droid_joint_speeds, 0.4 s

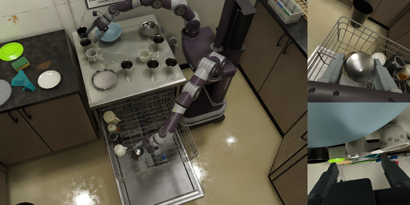R joints 13 35 20 55 -130 -27 -62, 733 -263 951, 80 17 -58, -21 98 0, 94. L joints 36 59 36 32 -109 -27 -79, 657 500 698, 75 1 -66, 18 -96 20, 59. Torso joints 525. Base. Camera 759 1106 2241, -16 -50 -85, -95 32 0

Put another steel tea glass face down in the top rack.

[0.00, -0.01, 0.00, 0.00, 0.00, 0.00, 0.00, 0.00, -0.07, 0.48, -0.35, 0.02, -0.37, 0.40, 0.18, 0.47, 0.000, 0.000, 0.000, 0.000]
